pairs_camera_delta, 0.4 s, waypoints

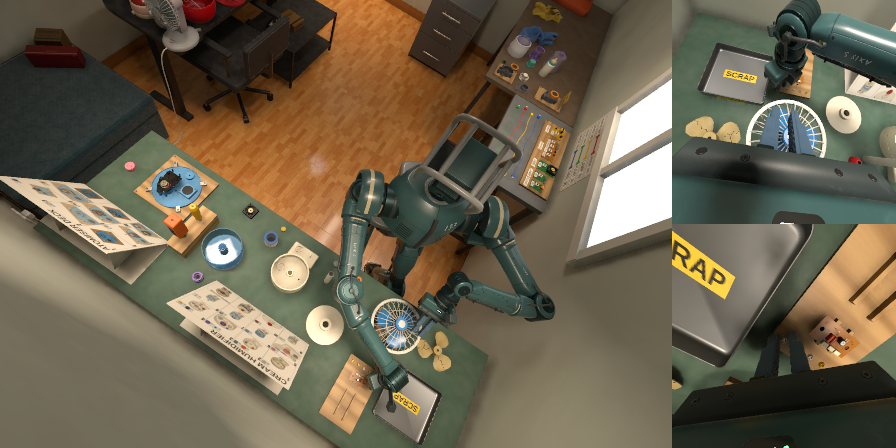R 144 550 1174, -18 39 90, -94 21 -28, 15. L 268 345 1058, -51 78 35, -82 -56 6, 13. Base. Camera 1273, 18 -38 -91

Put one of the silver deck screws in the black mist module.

R: position x=+0 y=+1 z=+1 rotation rx=+0.0 ry=-0.1 rz=+0.0 grip=-5 | L: position x=+0 y=+0 z=+0 | base forward=+0 left=+0 turn_left=+0.0
